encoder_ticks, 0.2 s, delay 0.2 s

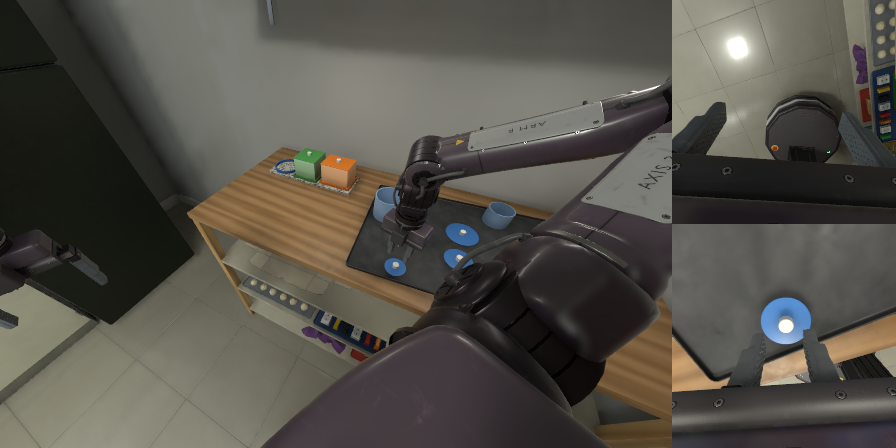R joints 21 124 -39 131 -59 15 21, 284 -437 71, 0 0 -100, -99 -12 0, 36. L joints 126 18 -132 73 -73 41 138, 587 181 185, 0 0 -100, 0 -100 0, 110. Torso joints 699. Base. Head -42 44. Camera 116 -56 554, 53 -48 -70, -67 -74 0
2282,3459,1606,3537,1381,2216,2285,36,3485,2254,547,2874,1214,2514,3614,110,699,0,0,2048,1571,2550

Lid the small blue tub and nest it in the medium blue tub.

2279,3453,1599,3536,1387,2207,2284,36,3485,2254,547,2874,1214,2514,3614,110,699,0,0,2048,1573,2550
